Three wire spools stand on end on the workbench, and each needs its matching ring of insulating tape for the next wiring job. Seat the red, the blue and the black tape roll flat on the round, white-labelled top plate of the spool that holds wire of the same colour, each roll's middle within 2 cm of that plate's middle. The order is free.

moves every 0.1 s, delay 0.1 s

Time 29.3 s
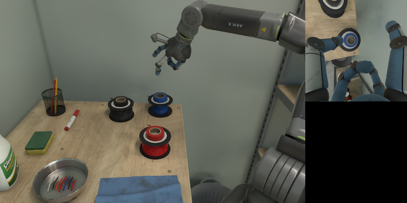C530 R513587463470588537577500564078t500453646i586500647m500547646r521500595e605544386

hold
hold
hold
hold
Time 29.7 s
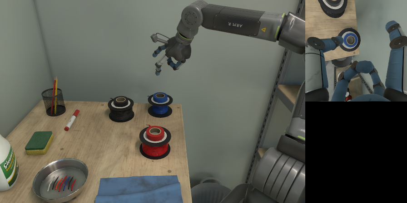C530 R513587463470588537577500564078t500453646i586500647m500547646r521500595e605544386

hold
hold
hold
hold
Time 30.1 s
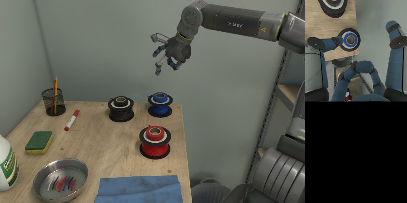C530 R513587463470588537577500564078t500453646i586500647m500547646r521500595e605544386

done
